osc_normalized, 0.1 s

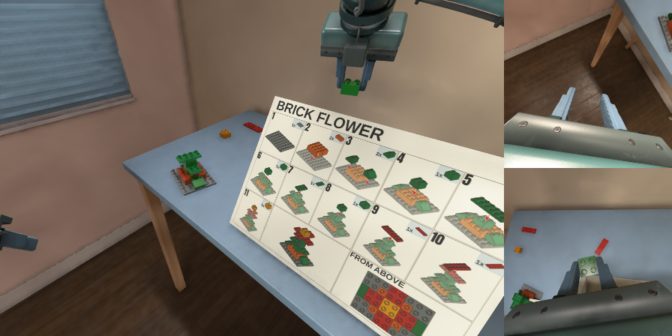R 529 -296 300, 43 -33 -84, -61 -80 1, 30. L 435 330 92, 48 -4 -88, -8 -100 0, 46. Base. Head -11 35. Camera 116 -17 421, 80 -16 -57, -20 -98 0

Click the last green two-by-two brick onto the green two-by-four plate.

[0.024, 0.142, 0.040, 0.005, 0.000, 0.079, 1.00, 0.000, 0.000, 0.000, 0.000, 0.000, 0.000, 0.16, 0.000, 0.000, 0.000, 0.000, 0.000]
